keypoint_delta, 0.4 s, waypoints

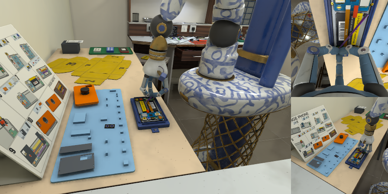R 37 323 615, -7 100 -1, -95 -6 31, 0, tips 0 -9 133, 6 3 133, -8 4 133. Base. Camera 360, 2 47 88, 100 -5 0

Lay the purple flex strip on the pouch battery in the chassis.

R500487497505500498497500501t500502499i499499498m503498498 B500500500
